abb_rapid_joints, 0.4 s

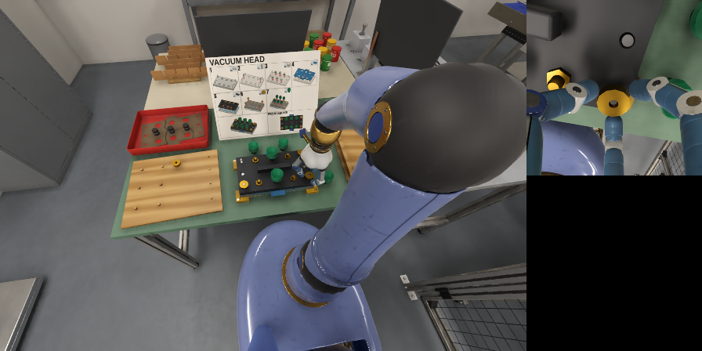R joints 14 1 1 134 0 44 93, 349 -70 65, 0 0 -100, -28 -96 0, 33, tips 0 -25 146, 21 12 146, -22 12 147. Torso joints 445. Base. Head -9 57. Camera 9 141 636, 53 -8 -84, -15 -99 0
MoveAbsJ [14.3,1.2,0.8,134.2,-0.3,44.4,93.0], vmax, fine, tool0;
g_MoveTo 33.4;
Set_thumb [0.0,-24.5,145.8];
Set_index [20.9,12.0,146.4];
Set_middle [-22.2,12.2,146.7];
Set_torso [445.0];
Set_base [0.0,0.0,0.0];
Set_head [-8.6,57.4];

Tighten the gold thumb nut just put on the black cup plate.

MoveAbsJ [14.7,1.1,1.4,134.2,-0.7,44.2,40.8], vmax, fine, tool0;
g_MoveTo 35.4;
Set_thumb [0.0,-25.5,146.2];
Set_index [21.8,12.5,146.4];
Set_middle [-22.1,12.1,146.7];
Set_base [0.0,-0.1,0.0];
Set_head [-8.5,57.2];
